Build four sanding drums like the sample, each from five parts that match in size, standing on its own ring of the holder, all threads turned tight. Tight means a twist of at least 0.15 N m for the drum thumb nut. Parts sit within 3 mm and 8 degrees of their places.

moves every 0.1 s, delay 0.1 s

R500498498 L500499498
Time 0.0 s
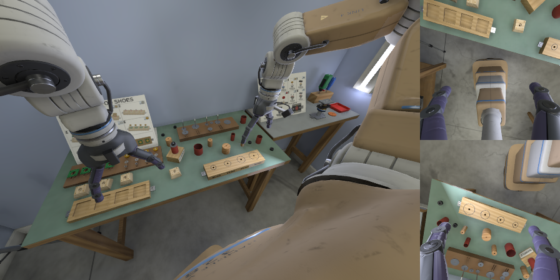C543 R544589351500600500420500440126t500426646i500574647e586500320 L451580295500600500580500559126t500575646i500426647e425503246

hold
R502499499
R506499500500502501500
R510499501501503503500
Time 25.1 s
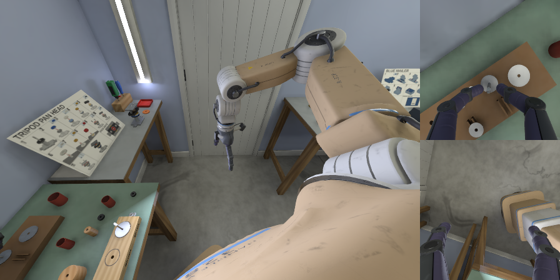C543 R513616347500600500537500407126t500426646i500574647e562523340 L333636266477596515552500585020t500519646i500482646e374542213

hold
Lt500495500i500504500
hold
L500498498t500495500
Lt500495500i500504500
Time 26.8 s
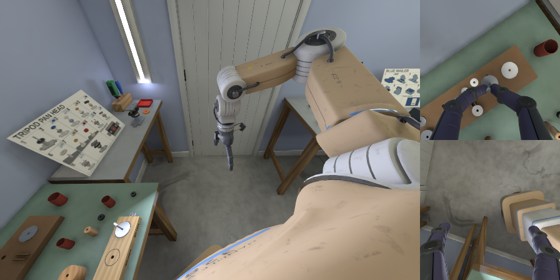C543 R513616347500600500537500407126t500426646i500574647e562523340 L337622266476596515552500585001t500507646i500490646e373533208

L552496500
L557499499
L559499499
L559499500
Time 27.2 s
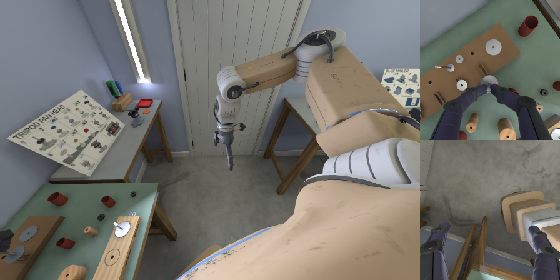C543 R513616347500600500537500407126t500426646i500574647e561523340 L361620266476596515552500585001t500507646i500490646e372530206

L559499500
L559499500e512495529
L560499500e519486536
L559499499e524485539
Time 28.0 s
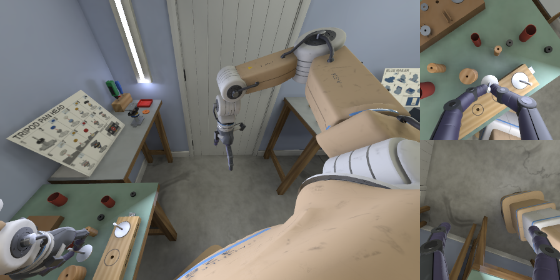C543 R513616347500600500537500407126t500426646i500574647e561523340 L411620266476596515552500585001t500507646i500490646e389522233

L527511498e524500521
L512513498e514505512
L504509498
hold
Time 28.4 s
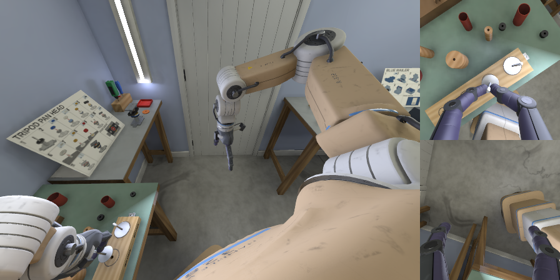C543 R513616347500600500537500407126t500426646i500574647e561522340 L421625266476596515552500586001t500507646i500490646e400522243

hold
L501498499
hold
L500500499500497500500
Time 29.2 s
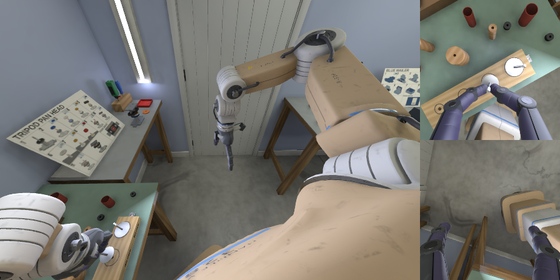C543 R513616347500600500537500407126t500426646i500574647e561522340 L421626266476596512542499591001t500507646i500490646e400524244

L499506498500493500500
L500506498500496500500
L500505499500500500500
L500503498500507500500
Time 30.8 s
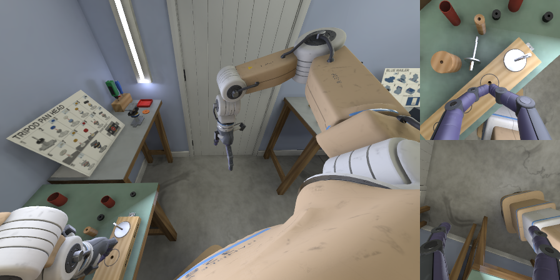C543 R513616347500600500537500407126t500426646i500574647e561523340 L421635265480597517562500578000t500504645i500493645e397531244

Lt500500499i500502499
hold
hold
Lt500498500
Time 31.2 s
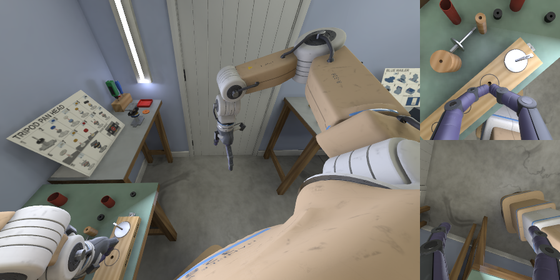C543 R513616347500600500537500407126t500426646i500574647e561523340 L421635265479597516561500579000t500506645i500492645e397532244

Lt500499501i500501501
L499499498i500502501
hold
L499499498i500501500
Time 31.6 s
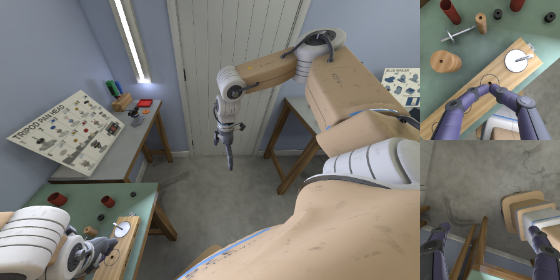C543 R513616347500600500537500407126t500426646i500574647e561522340 L421635265480597516561500579000t500506646i500492647e397532244

Lt500495498i500506497
Lt500492497i500511495
Lt500490496i500513494
Lt500497499i500505498
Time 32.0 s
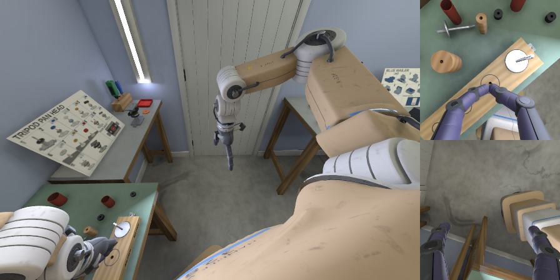C543 R513616347500600500537500407126t500426646i500574647e561523340 L421635265480597516561500579000t500505646i500493646e397532244

hold
Li500504498
Lt500498498
hold
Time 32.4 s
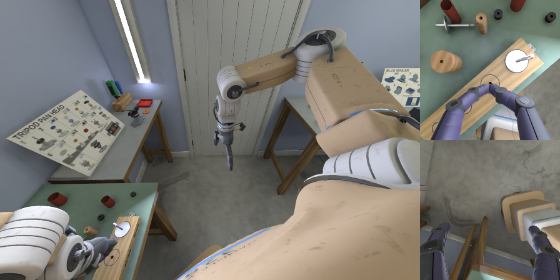C543 R513616347500600500537500407126t500426646i500574647e561523340 L421635265480597516561500579000t500505646i500492647e397532244

hold
hold
hold
L500490498t500499499i500502499
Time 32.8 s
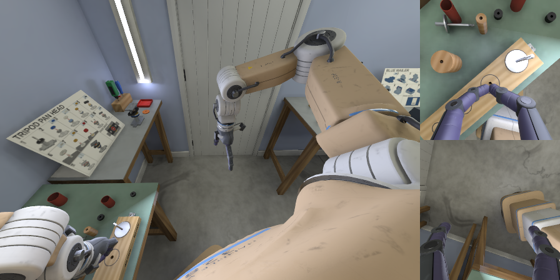C543 R513616347500600500537500407126t500426646i500574647e561523340 L421635265480597516561500579000t500506645i500492646e397532244

L500480498t500505500i500497500
L499476499t500512500i500490500
L497475498t500513501i500489501
L492476497500499500500
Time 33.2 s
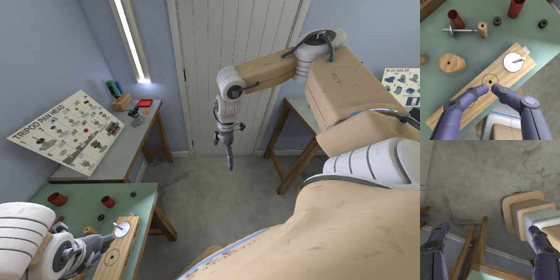C543 R513616347500600500537500407126t500426646i500574647e561523340 L421628265480596517561499579003t500510645i500490646e397526242

L484479495500497500500
L470488492500495500500t500501500
L458496489500494500500
L449500487500493501500t500499500i500501500
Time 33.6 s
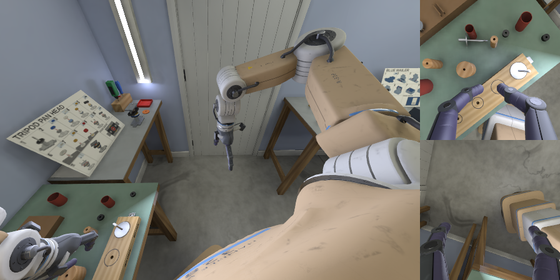C543 R513616347500600500537500407126t500426646i500574647e561523340 L410620263479597515557499582021t500520646i500482647e390520234

L446501487500492501500e474501462
L445501487500492500500e474510459
L446501486500492501500e476514459
L445502485500491501500e482513463
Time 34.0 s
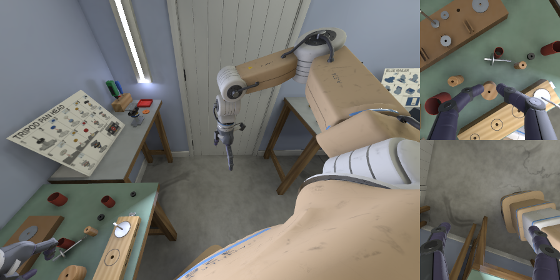C543 R513616347500600500537500407126t500426646i500574647e561523340 L390621259477597513549499587020t500519646i500482647e378522217

L446502487500491501500e486516468
L445502487500492501500
L445502486501492501500i500499500
L446501487501492501500e495512483
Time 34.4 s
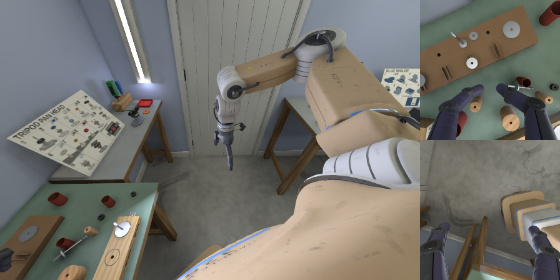C543 R513616347500600500537500407126t500426646i500574647e561523340 L366623254476597510537500593019t500519646i500482647e371528202

L448500488500492501500e497512491
L452500488500492502500
L459500490500493502500
L470500494500496501500
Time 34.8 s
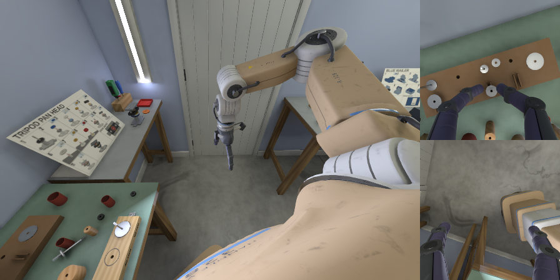C543 R513615347500600500537500407126t500426646i500574647e562522340 L340623247474596506524500597020t500519646i500482647e370532196

L481499496501497501500
L492498498
L498498499
hold
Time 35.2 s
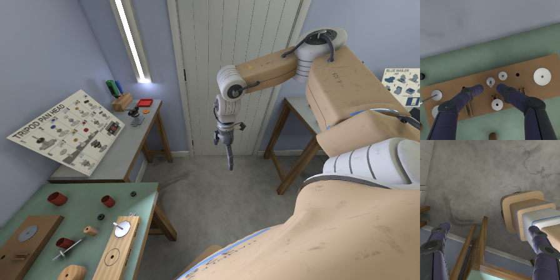C543 R513616347500600500537500407126t500426646i500574647e562522340 L332623246473596506520499598020t500519646i500482647e370533196

hold
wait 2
L502499500
L503498500
hold
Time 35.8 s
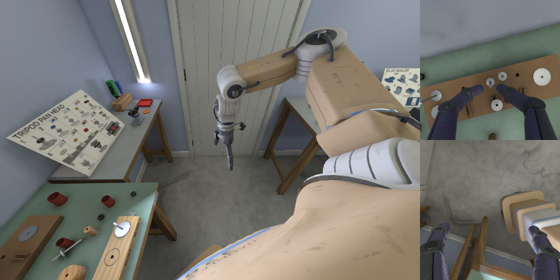C543 R513616347500600500537500407126t500426646i500574647e562522340 L333624246473596506520500598020t500519646i500482647e370533196

hold
L501499499
hold
L501503499
L502511499499500500500
L502518499
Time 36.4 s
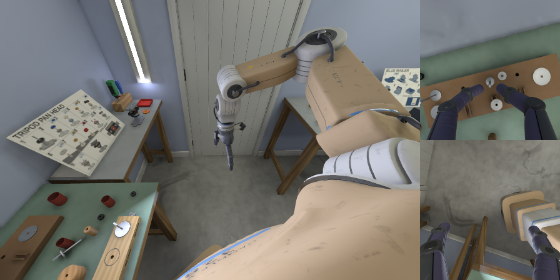C543 R513616347500600500537500407126t500426646i500574647e562522340 L333624246473596506520500598020t500519646i500482647e370533196

L502521499
L501518499
L501513499
L501506499
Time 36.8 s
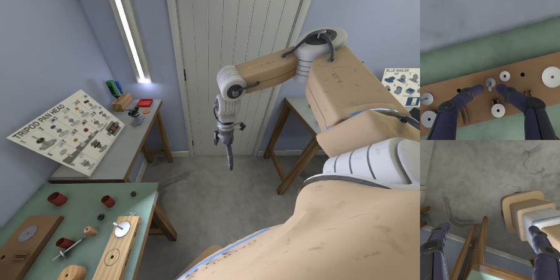C543 R513616347500600500537500407126t500426646i500574647e562522340 L333633246473596505520501598020t500519646i500482647e370538199

hold
hold
hold
R493499500501493499500t500512500i500488500 Lt500495500i500506500
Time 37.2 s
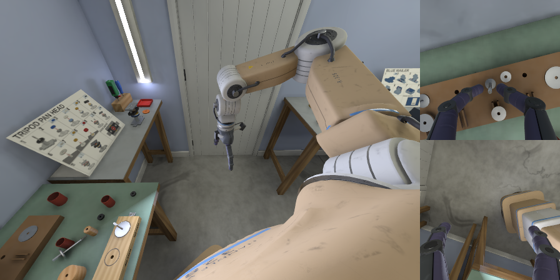C543 R513616347500600500537500407126t500426646i500574647e562522340 L333635246473596505520500598020t500519646i500482647e370539199

R484499501501484498500
R474499502502475496500t500511500i500489500 Lt500495500
R467499504504467496500t500507499i500490499 L501499499t500495500i500506500
R461499504505461496500t500506500i500489500 Lt500495500i500506500
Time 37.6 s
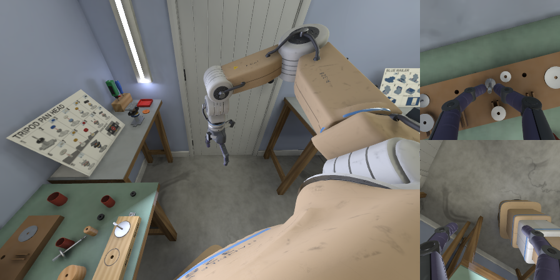C543 R506616348503600502556499417108t500437646i500562647e552521340 L333635246473596505520500598011t500514646i500487647e370539199

R457500504506458496500t500506500i500489500e448494488 Lt500495500i500506500
R457500505507457497500t500506500i500488500e454496486 Lt500495500i500506500
R457499505508456499500t500507500i500489500e463504488 L501497499t500497499i500505498
R457499505508456500500t500507500i500489500e472506490 L502489499t500494497i500510495
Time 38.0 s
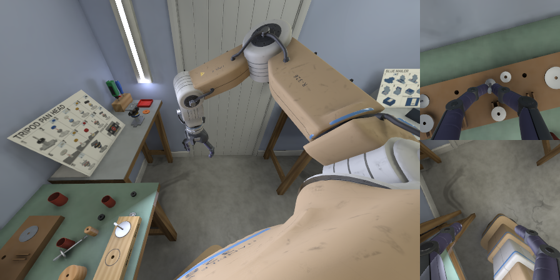C543 R486617351505599514597499474086t500446646i500548647e531519336 L333636246473596505520500598002t500510647i500491648e370539199

R459499506508458501500t500508500i500488500e477503490 L502479500t500491495i500515492
R463499506508461502500t500508500i500488500 L503472500500501500500i500514493
R470499504506467503500t500508500i500488500e492507498 L506472500t500490496i500514494
R478499503504475503500t500508500i500489500e497508501 L513474502500504500500
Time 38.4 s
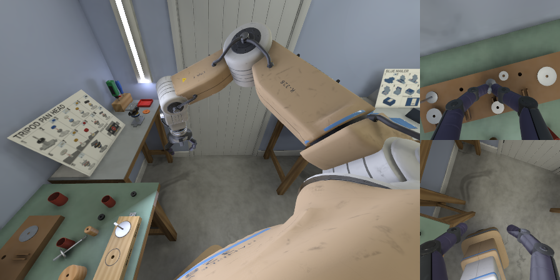C543 R468617354492597524594499534063t500455646i500535647e521521331 L334627246473596506521500598001t500509646i500492647e370536197

R487500503503484503500t500509500i500495500 L523479505500508500500
R493499502502491502500t500512500i500496500 L538486509499514500500
Rt500512500 L550493511499519500500
Rt500501500i500494499 L558496513500521500500
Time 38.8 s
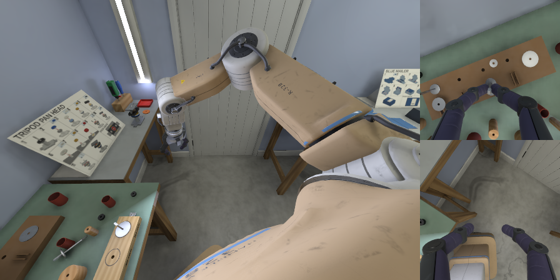C543 R461617355485596525585500553043t500467646i500527647e520523332 L346620249474596510536501593001t500509646i500491647e370531194

Rt500503499i500490498 L561497514500523499500
Rt500503499i500497499 L560498515500523499500
Rt500508499i500495499 L559499516500522499500
Rt500503500i500505501 L560499518499523499500
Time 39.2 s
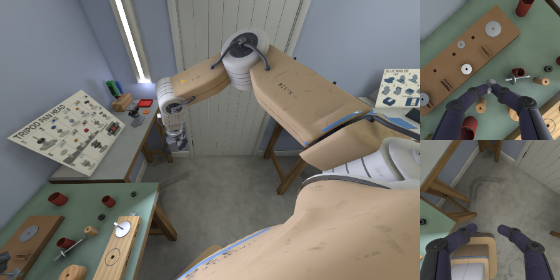C543 R461617355484596525585500553032t500472646i500520646e520523332 L371619256478596518565501576001t500509646i500491647e371530196

Ri500505501 L560498519499524499500
L558498521500523499500
L558498522500523499500
L557498523500524499500e518498540
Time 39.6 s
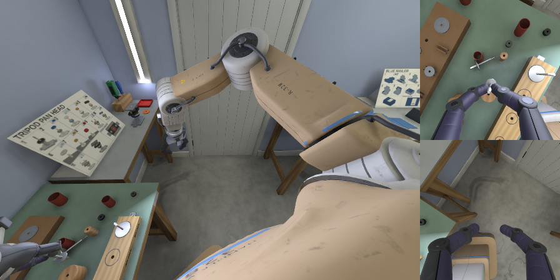C543 R461617355484596525585500553034t500474646i500525647e520523331 L396619265486596524587501549001t500509646i500491647e374529210

L556499524500524499500e522496540
L556499525500524500500e524500540
L555498526500523500500e525503537
L555498527500523499500e527503534
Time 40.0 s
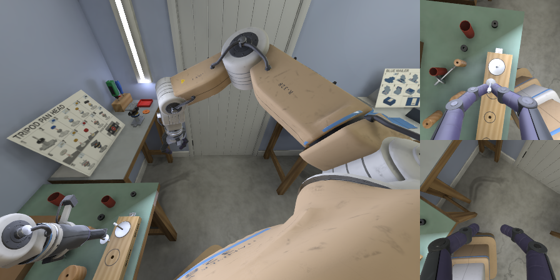C543 R461617355484596525585500553035t500474646i500525647e520522331 L418619274494596527598501519001t500509646i500491647e384527229

L554498527501523499500e531502532
L550498525501522499500
L544498522500519499500
L531498516501514500500
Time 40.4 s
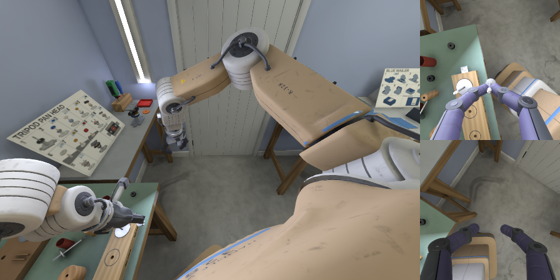C543 R461617355484596525585500553035t500474646i500525647e520523331 L441619286504596527599501484001t500509646i500491647e397528243

L520499510501509500500
L510499504501504499500
hold
hold
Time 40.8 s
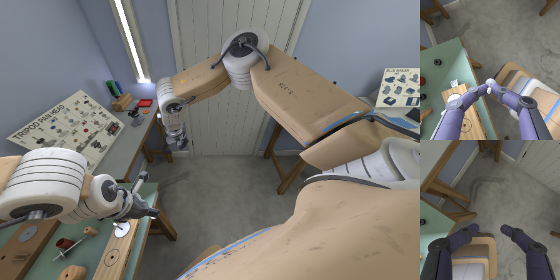C543 R461617355484596525585500553035t500474646i500525647e519522331 L451619291508596526595500470001t500509646i500491647e404529248

L500498498500500500500
hold
hold
L500499499
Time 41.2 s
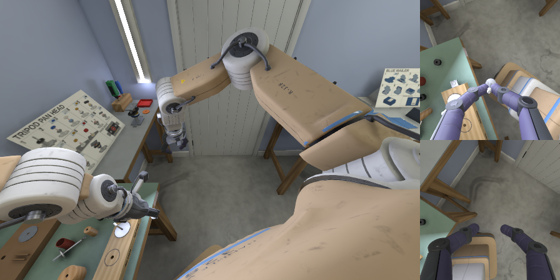C543 R461617355484596525585500553035t500474646i500525647e520523331 L451619291508596526595500470001t500509646i500491647e404529248

hold
hold
R501498499
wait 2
B500500501
B499501507
B497504518
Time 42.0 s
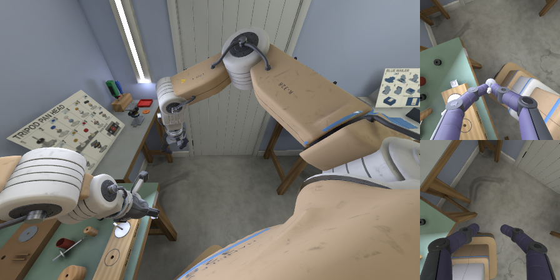C543 R461617355484596525585500553035t500474646i500525647e520522331 L451619291508596526595500470001t500509646i500491647e404529248

B495506531
B493508543
B492511554
B490512562
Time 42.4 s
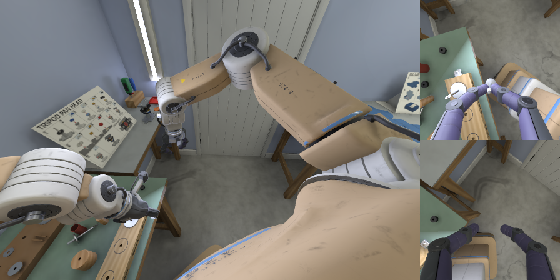C543 R461617354484596525585500553035t500474646i500525647e517522330 L451619291508596526595500470001t500509646i500491647e403529245

B489513568
B488514573
B488514574
B488514573
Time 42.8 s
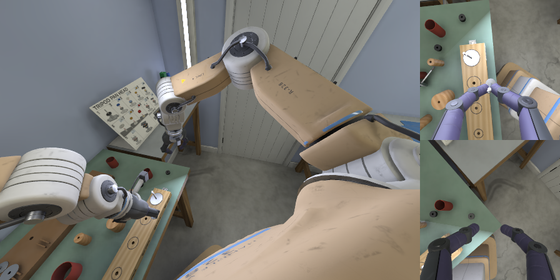C543 R461617355484596525585500553035t500474646i500525647e520522331 L451619291508596526595500470001t500509646i500491647e404529247

B488514570
B489513565
B491511558
B493509547
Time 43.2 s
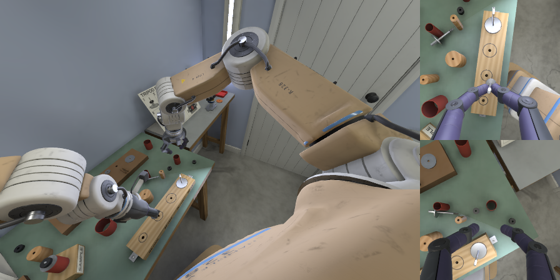C543 R461617355484596525585500553035t500474646i500525647e520522331 L451619291508596526595500470001t500509646i500491647e404529248

B494508538
B496505524
B498502512
Lt500491496i500515493
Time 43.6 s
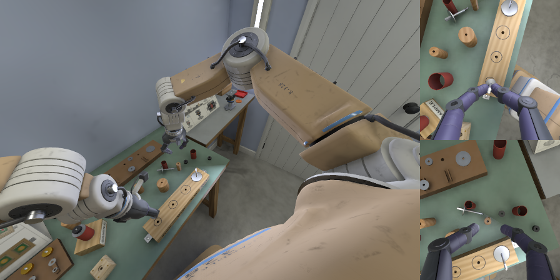C543 R461617355485596525585500553035t500474646i500525647e520523332 L451619291508596526595500470001t500509646i500491647e404529248

hold
hold
hold
hold
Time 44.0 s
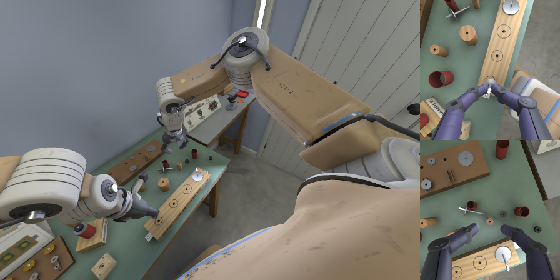C543 R461617355484596525585500553035t500474646i500525647e520522331 L451619291508596526595500470001t500509646i500491647e404529248

R501507498 L500502498501497501500
R501517499 L501507499501494501500
R501526499 L502511499501490502500
R501533499e496531504 L501514499501488502500
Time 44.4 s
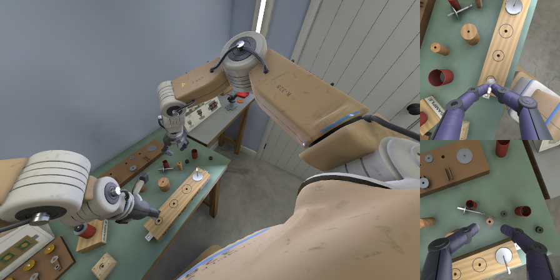C543 R461621355484596525585500553035t500474646i500525647e519525332 L451621291506596527596501474001t500509646i500491647e405530249

R501537498e498540505 L501515498501490502500
R501535498e497537502 L501513498501493502500
R501529498 L501509498501496501500
R501523498 L500506498500500501500
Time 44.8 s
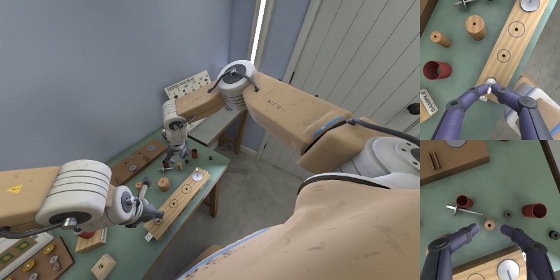C543 R462636355485596524585500553035t500474646i500525647e518539333 L451627291499596529599504488001t500509646i500491647e409534252

R500515498 L500504498500507500500
R500508499 L499502499500514500500
R500504499 L499500498500518500500
L499499498501519500500
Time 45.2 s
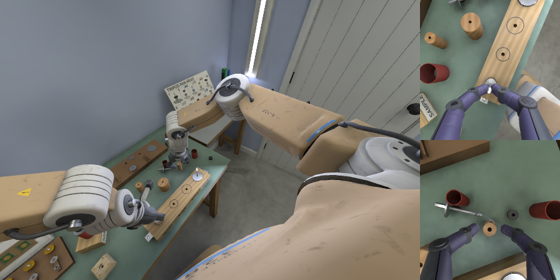C543 R462644355484596525585500553035t500474646i500525647e517545332 L451630291501596528598505479001t500509646i500491647e408536251

L499499499501519499500
R501498498 L499500499500516499500
L500502499
L500505498500500500500
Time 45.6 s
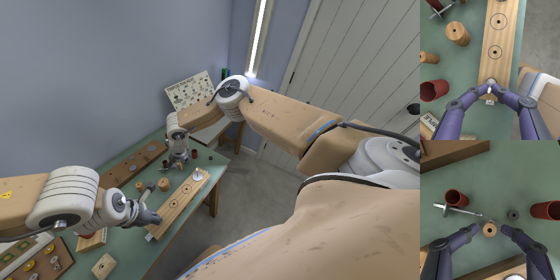C543 R462645355484596525585500553035t500474646i500525647e517545332 L451630291510596528588505453001t500509646i500491647e404536249

L501507498500496500500
L501507499500495500500
L501506499500495500500
L501505499500496500500
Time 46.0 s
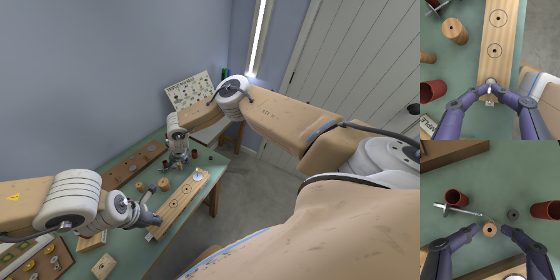C543 R462645355484596525585500553035t500474646i500525647e517545332 L451633291509596528590505456001t500509646i500491647e405538249

hold
hold
hold
Rt500504500i500495500 L500499498500499500500t500496498i500508497
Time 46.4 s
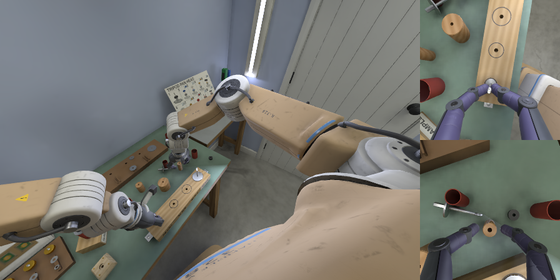C543 R462645355484596525585500553035t500474646i500525647e517545332 L451635291508596528591505459001t500509646i500491647e405539250

R500498499 Lt500499500i500501500
Rt500504500i500495500e501506500 Lt500502500i500498500
R500498499t500504500i500495500 L500497499t500504500i500496500
Rt500504500i500495500 L500489499t500510500i500490499
